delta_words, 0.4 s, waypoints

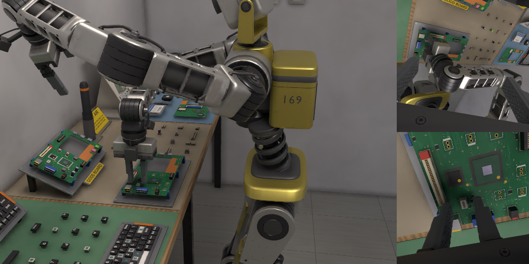R -184 665 1161, 0 100 0, 98 0 -18, 28. L -324 326 1091, 19 83 52, -2 -53 85, 110. Base. Camera 1569, -1 41 91, 100 2 0

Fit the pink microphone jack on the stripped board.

R left 23 up 11 away 130 cw 23 open 1 L right 0 B500500500
